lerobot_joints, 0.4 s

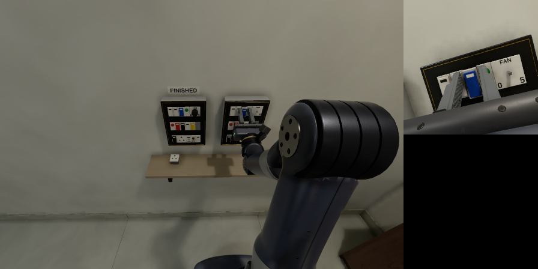R joints 6 24 117 -6 -71 4, 576 -33 1120, 94 0 34, 0 -100 0, 28. Torso joints 423. Base. Camera 26 152 1459, 77 -1 -64, -2 -100 0
{"j1.pos": 6.3, "j2.pos": 23.5, "j3.pos": 117.2, "j4.pos": -6.3, "j5.pos": -70.8, "j6.pos": 4.1, "grip.pos": 25, "t1.pos": 423.1, "forward.pos": 0.0, "left.pos": 0.0, "turn_left.pos": 0.0}

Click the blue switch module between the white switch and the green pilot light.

{"j1.pos": 7.0, "j2.pos": 16.9, "j3.pos": 120.5, "j4.pos": -8.1, "j5.pos": -60.4, "j6.pos": 5.6, "grip.pos": 25, "t1.pos": 423.0, "forward.pos": 0.1, "left.pos": 0.0, "turn_left.pos": 0.0}
